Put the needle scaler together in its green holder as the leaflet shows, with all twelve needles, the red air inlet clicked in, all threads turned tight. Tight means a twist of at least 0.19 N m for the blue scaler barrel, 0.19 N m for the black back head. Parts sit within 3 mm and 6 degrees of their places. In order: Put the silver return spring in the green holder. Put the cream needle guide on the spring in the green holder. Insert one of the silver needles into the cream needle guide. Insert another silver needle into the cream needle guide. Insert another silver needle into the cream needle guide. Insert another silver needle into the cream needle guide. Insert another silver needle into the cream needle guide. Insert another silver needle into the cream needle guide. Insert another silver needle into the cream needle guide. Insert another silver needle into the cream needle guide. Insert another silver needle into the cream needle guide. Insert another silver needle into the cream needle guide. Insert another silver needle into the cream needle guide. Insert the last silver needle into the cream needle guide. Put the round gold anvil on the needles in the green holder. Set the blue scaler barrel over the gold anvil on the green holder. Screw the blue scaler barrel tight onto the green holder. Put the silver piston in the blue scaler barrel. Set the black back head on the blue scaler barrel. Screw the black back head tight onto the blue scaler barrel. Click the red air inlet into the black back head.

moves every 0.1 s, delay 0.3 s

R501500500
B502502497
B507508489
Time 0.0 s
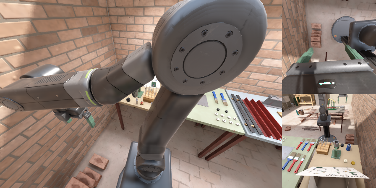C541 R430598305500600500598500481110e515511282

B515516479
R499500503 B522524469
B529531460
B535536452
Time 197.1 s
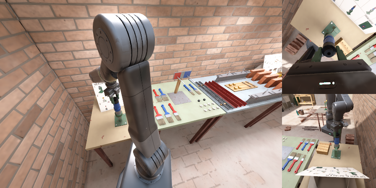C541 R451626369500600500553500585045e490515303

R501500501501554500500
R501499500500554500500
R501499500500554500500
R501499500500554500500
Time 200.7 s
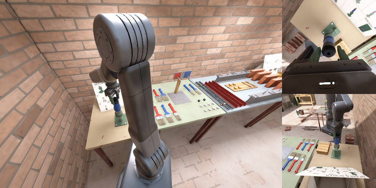C541 R451626369500600500529500596055e490515303

R501499500500446500500
R500499500500446500500
R500500500500446500500
R501500499500446501500
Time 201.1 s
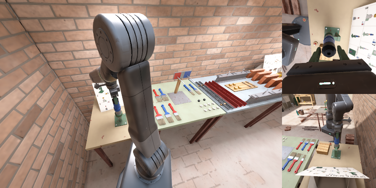C541 R451626369500600500450500587055e490515303

R501499499500445501500
R501499500500446500500
R501500500500450500500
R501500499500468500500
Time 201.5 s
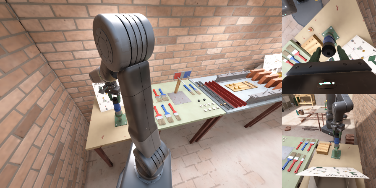C541 R451626369500600500403500523055e490515303

hold
hold
R501499500500500500496
hold
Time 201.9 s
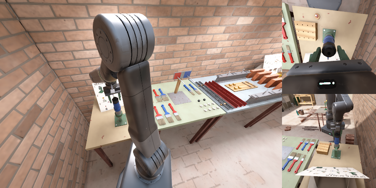C541 R451626369500600500410500456055e490515303

R501500500500500500496
R501500499500501500496
hold
R501499499500500500496
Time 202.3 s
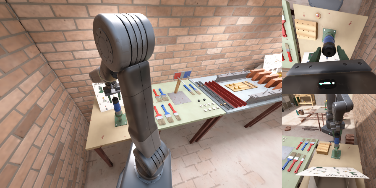C541 R451626369500600500411500455051e490515303

hold
R501499500500500501496
hold
R501500500500500500496
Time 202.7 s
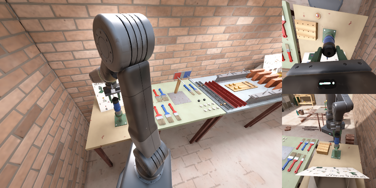C541 R451626369500600500411500455047e490515303

hold
R501500500500500500496
R501500500500500500505
hold
hold
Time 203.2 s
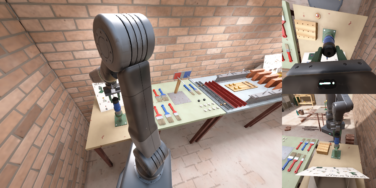C541 R451626369500600500411500455045e490515303

R501500500500523500500
R501500500500545500500
R501500500501553500500
R501500500501554500500
R501500500500554500500
R501500500500554500500
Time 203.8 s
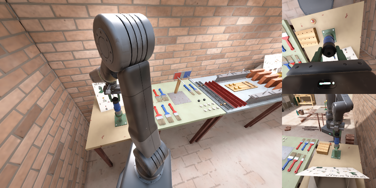C541 R451626369500600500400500497045e490515303

R501500500500555500500
R501500500500555500500
R501500500500554500500
R501500500500554500500
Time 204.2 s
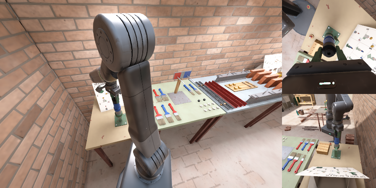C541 R451626369500600500430500571045e490515303

R501500500500554500500
R501500500500554500500
R501500500500554500500
R501500500500554500500
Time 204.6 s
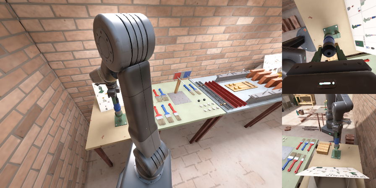C541 R451626369500600500504500600045e490515303

R501500500500554500500
R501500500500554500500
R501500500500555500500
R501500500500555500500
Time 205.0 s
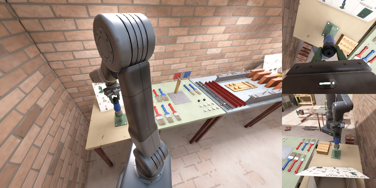C541 R451626369500600500576500565045e490515303

R501500500500554500500
R501500500500554500500
R501500500500554500500
R501500500500554500500
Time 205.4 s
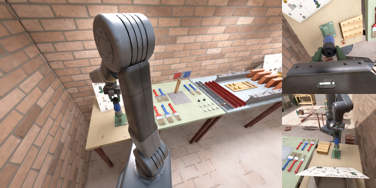C541 R451626369500600500599500489045e490515303

R501500500500554500500
R501500500500554500500
R501500500500555500500
R501500500500555500500
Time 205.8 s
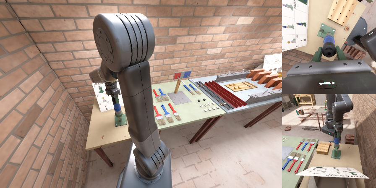C541 R451626369500600500560500420045e490515303

R501500500500554500500
R501500500500550500510
R501500500500531500500
R501500500500511500500
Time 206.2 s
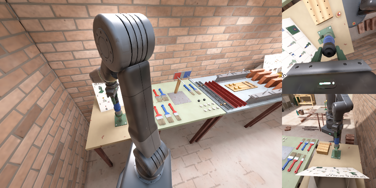C541 R451626369500600500482500402045e490515303

hold
hold
hold
R501499499500496500500
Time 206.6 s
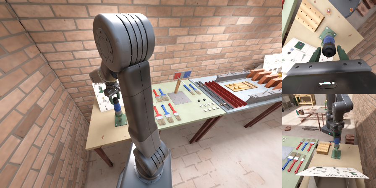C541 R451626369500600500446500416055e490515303

R501499499500477500500
R501499500500457500500
R501500500500448500500
R501500499500446500500
R501500499500446500500
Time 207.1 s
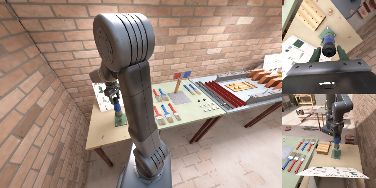C541 R451626369500600500459500409055e490515303

R501499500500446500500
R501499500500446500500
R501499499499446500500
R501500499499446500500
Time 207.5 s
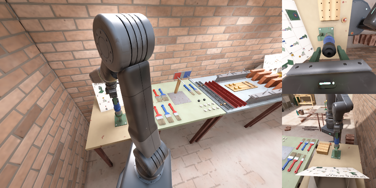C541 R451626369500600500537500407055e490515303

R500500500500446500500
R501500500500446500500
R501499499500446500500
R501499499500446501500
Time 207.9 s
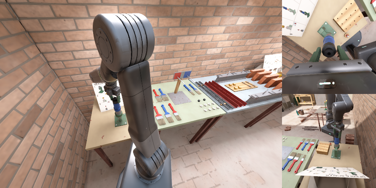C541 R451626369500600500593500464055e489515303

R501499499500446500500
R501500500500446500500
R501500500500446500500
R501500500500446500500
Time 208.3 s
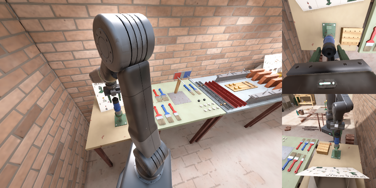C541 R451626369500600500590500544055e490515303

R501499499500446500500
R501499499500446500500
R501499499500446500500
R501500500500446500500
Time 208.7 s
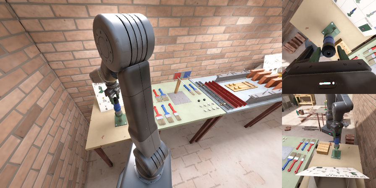C541 R451626369500600500530500596055e490515303

R501500500500446500500
R501500500500446500500
R501499499500446500500
R501499499500446500500
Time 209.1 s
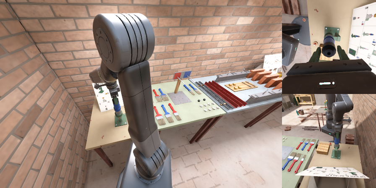C541 R451626369500600500450500587055e490515303

R501499499500446500500
R500500500500446500500
R500500500499449500500
R501500500499468501500
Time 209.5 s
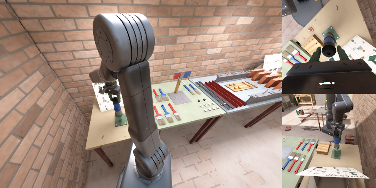C541 R451626369500600500403500523055e490515303

R501499499500489501500
R501499499
R501499499500500500496
hold
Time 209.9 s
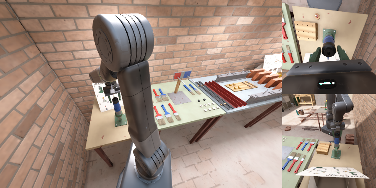C541 R451626369500600500410500456055e489515303

R501500500500501500496
R501500500500501500496
R501500500500500500496
R501499499500500500496
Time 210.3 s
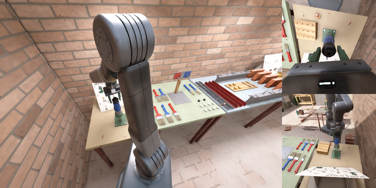C541 R451626369500600500411500455054e490515303

R501499499500500500496
R501499499500500500496
hold
R501499499500500500496
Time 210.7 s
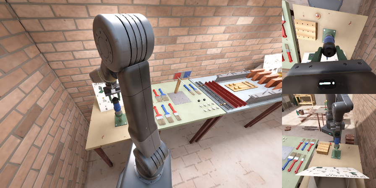C541 R451626369500600500410500455046e489515303

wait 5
R502499499
hold
hold
R502499498500522500500
R502499498500544500500
R501499498500552500500
R501499498500552500500
R501499498500553500500
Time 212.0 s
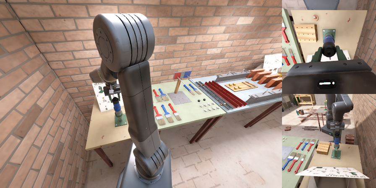C542 R451626369500600500403500476045e490515303

R501499499500553499500
R501499499500553499500
R501499499500553500500
R501499499500552500500
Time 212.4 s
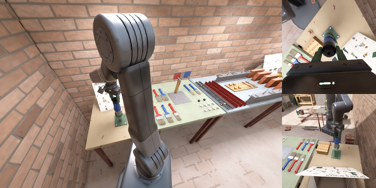C542 R451626369500600500415500552045e490515303

R501499499500552500500
R501499499500552500500
R501499499500552500500
R501499499500552500500
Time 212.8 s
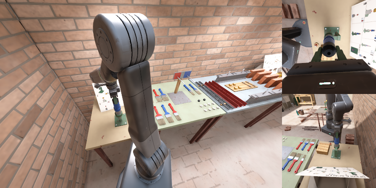C541 R451626369500600500477500597045e490515303

R501499499500552500500
R501499499500552500500
R501499500500552500500
R501499500500552500500
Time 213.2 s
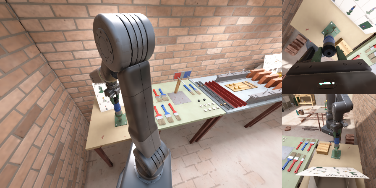C541 R451626369500600500553500585045e490515303

R501499500500553500500
R501499500500553500500
R501499500500552500500
R501499500500552500505
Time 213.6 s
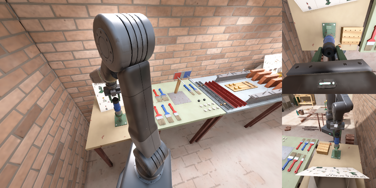C541 R451626369500600500598500522045e490515303

R501499500500552500500
R502499500500552500500
R502499500500552500500
R502499499500552500500
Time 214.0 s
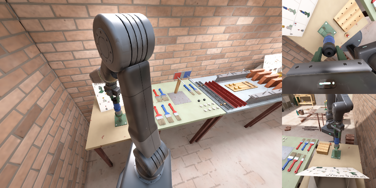C541 R451626369500600500584501446045e490515303

R502499499500553500500
R501499499500553500500
R501499499500549500500
R501499499500498500500
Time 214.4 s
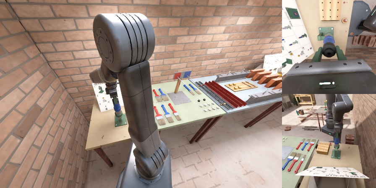C542 R451626369500600500522500402044e490515303

hold
R501500499500490500505
hold
hold
